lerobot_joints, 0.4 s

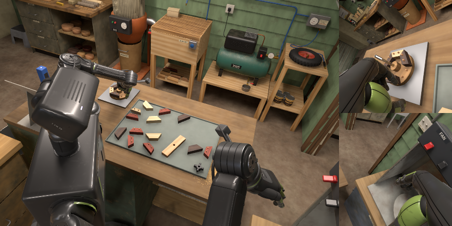R joints 114 46 -74 100 -98 98 -127, 490 -198 430, 0 0 -100, 100 0 0, 96, tips 15 -12 123, 21 106 124, 4 106 125, -13 107 122, -28 104 102. L joints 73 109 -96 106 48 -82 102, 199 679 105, -16 6 -99, 12 -99 -8, 19, tips 15 -24 124, 15 -71 125, 6 -44 74, -10 -41 66, -22 -39 59. Torso joints 473. Base. Camera 185 -458 991, 18 72 -67, 98 -19 7
{"right_j1.pos": 113.9, "right_j2.pos": 45.8, "right_j3.pos": -74.2, "right_j4.pos": 100.1, "right_j5.pos": -97.8, "right_j6.pos": 97.8, "right_j7.pos": -127.4, "right_grip.pos": 100, "right_thumb_x.pos": 14.9, "right_thumb_y.pos": -12.0, "right_thumb_z.pos": 123.1, "right_index_x.pos": 21.1, "right_index_y.pos": 105.6, "right_index_z.pos": 124.2, "right_middle_x.pos": 3.9, "right_middle_y.pos": 106.3, "right_middle_z.pos": 125.3, "right_ring_x.pos": -12.5, "right_ring_y.pos": 106.7, "right_ring_z.pos": 121.6, "right_little_x.pos": -28.1, "right_little_y.pos": 104.4, "right_little_z.pos": 102.2, "left_j1.pos": 73.0, "left_j2.pos": 109.3, "left_j3.pos": -95.6, "left_j4.pos": 106.3, "left_j5.pos": 48.0, "left_j6.pos": -82.5, "left_j7.pos": 102.2, "left_grip.pos": 19, "left_thumb_x.pos": 15.0, "left_thumb_y.pos": -23.7, "left_thumb_z.pos": 124.5, "left_index_x.pos": 15.0, "left_index_y.pos": -70.7, "left_index_z.pos": 125.4, "left_middle_x.pos": 6.3, "left_middle_y.pos": -43.7, "left_middle_z.pos": 74.2, "left_ring_x.pos": -10.1, "left_ring_y.pos": -40.7, "left_ring_z.pos": 65.6, "left_little_x.pos": -21.7, "left_little_y.pos": -38.9, "left_little_z.pos": 59.4, "t1.pos": 472.7, "forward.pos": 0.0, "left.pos": 0.0, "turn_left.pos": 0.0}

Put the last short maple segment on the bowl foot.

{"right_j1.pos": 114.1, "right_j2.pos": 45.6, "right_j3.pos": -74.2, "right_j4.pos": 99.8, "right_j5.pos": -97.8, "right_j6.pos": 97.9, "right_j7.pos": -127.5, "right_grip.pos": 100, "right_thumb_x.pos": 14.9, "right_thumb_y.pos": -12.0, "right_thumb_z.pos": 123.1, "right_index_x.pos": 21.1, "right_index_y.pos": 105.6, "right_index_z.pos": 124.3, "right_middle_x.pos": 3.9, "right_middle_y.pos": 106.3, "right_middle_z.pos": 125.3, "right_ring_x.pos": -12.6, "right_ring_y.pos": 106.7, "right_ring_z.pos": 121.6, "right_little_x.pos": -28.2, "right_little_y.pos": 104.3, "right_little_z.pos": 102.2, "left_j1.pos": 69.2, "left_j2.pos": 106.3, "left_j3.pos": -97.6, "left_j4.pos": 115.5, "left_j5.pos": 35.4, "left_j6.pos": -75.3, "left_j7.pos": 90.2, "left_grip.pos": 20, "left_thumb_x.pos": 14.8, "left_thumb_y.pos": -23.7, "left_thumb_z.pos": 124.5, "left_index_x.pos": 14.9, "left_index_y.pos": -70.3, "left_index_z.pos": 125.3, "left_middle_x.pos": 6.2, "left_middle_y.pos": -43.9, "left_middle_z.pos": 74.4, "left_ring_x.pos": -10.2, "left_ring_y.pos": -40.7, "left_ring_z.pos": 65.6, "left_little_x.pos": -21.5, "left_little_y.pos": -38.8, "left_little_z.pos": 59.5, "t1.pos": 471.1, "forward.pos": 0.0, "left.pos": 0.0, "turn_left.pos": 0.0}
